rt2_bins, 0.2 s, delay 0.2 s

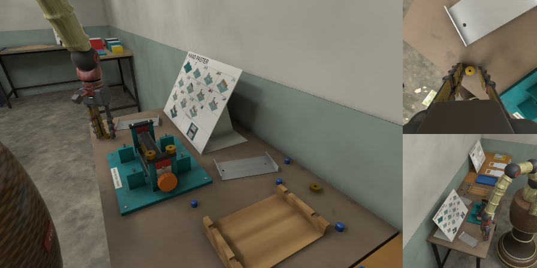R 311 464 26, 1 0 -100, 79 -62 0, 40. Base. Camera 388 -384 433, 30 82 -49, 93 -36 -3

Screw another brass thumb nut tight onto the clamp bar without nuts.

0 128 128 127 127 128 128 227 128 128 128
